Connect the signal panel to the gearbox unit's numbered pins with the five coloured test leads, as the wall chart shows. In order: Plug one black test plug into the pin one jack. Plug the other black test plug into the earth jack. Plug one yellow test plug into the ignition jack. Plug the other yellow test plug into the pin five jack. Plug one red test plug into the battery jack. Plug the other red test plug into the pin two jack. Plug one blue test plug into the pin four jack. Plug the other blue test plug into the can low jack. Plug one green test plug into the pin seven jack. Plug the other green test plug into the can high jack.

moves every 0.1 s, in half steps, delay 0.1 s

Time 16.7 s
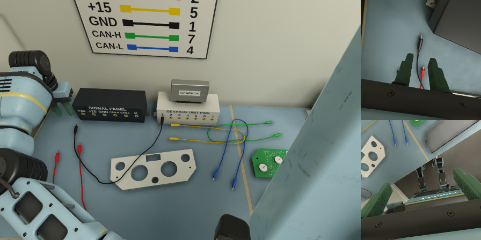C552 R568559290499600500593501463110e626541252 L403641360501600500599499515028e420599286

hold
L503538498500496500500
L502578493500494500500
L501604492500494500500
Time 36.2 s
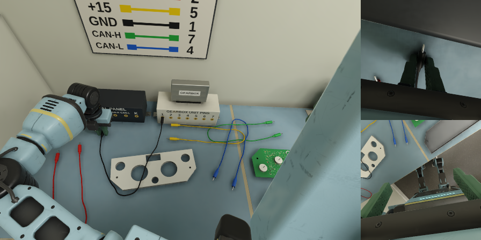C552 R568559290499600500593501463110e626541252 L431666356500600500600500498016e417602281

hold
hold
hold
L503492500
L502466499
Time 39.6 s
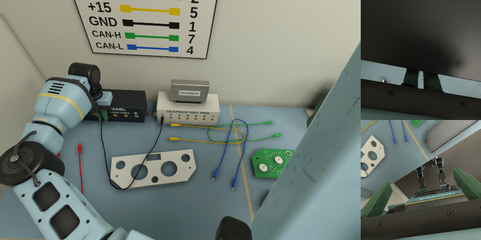C552 R568559289499600501593501463110e626541252 L432657367500600497600500498011e425604293

L499500496
hold
hold
L500498497
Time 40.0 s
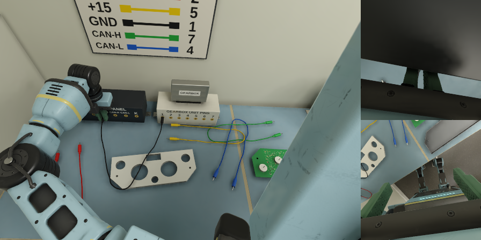C552 R568559290499600500593501463110e626541252 L432657367500600500600500498011e423604291

L500498497500500500517
hold
hold
L499500498
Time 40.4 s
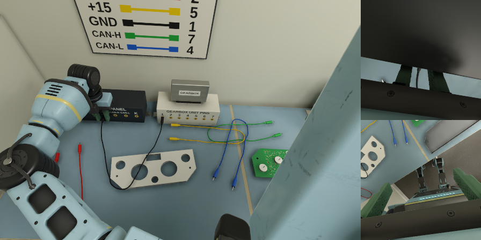C552 R568559290499600500593501463110e626541252 L432657367500600500600500498028e423604291

L500496500
L502474499
L509450498500496500500
L528448493500482500500
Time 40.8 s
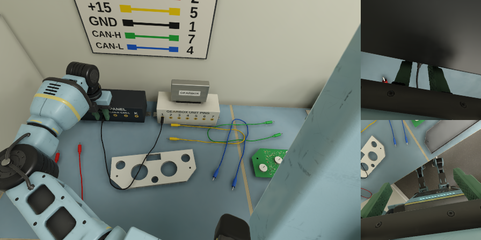C552 R568559290499600500593501463110e626541252 L432653367500600500600500498028e423603290

L553462489500466500500
L579480484500446500500
L601494479499432498500
L613500475499426498500
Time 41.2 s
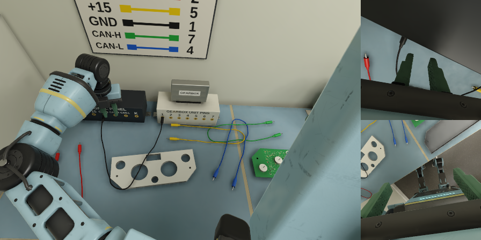C552 R568559290499600500593501463110e626541252 L445646364500600500596500528028e423602291

L614500474499424498500e515502519
L613500475499424498500e522498528
L614500477499424498500
L615500476499424498500
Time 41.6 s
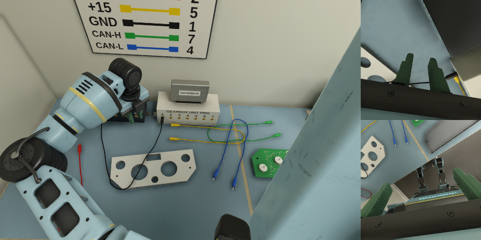C552 R568559290499600500593501463110e626541252 L469646359500600500567500574028e426603295

L617500474499422498500
L607500477499428498500
L586500481499440498500
L557500488499460498500
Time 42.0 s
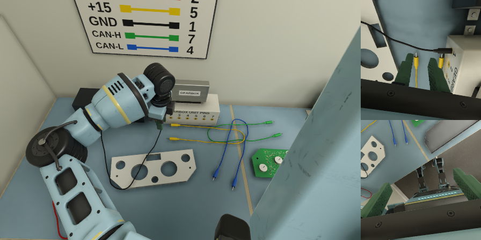C552 R568559290499600500593501463110e626541252 L493646354500600500520500598028e435605304

L525502496500482500500
L504500499
hold
hold
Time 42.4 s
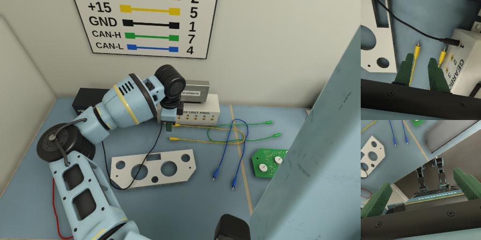C552 R568559290499600500593501463110e626541252 L498646353500600500507500600028e438606307

hold
L509534495500498500500
L518568491500496500500
L519588492500496500500
L515586493502496499500e500520497
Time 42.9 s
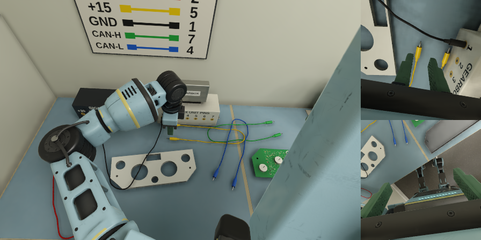C552 R568559290499600500593501463110e626541252 L499651352500600500506500600028e439608307

L509566495
L502538499
L500516500
hold
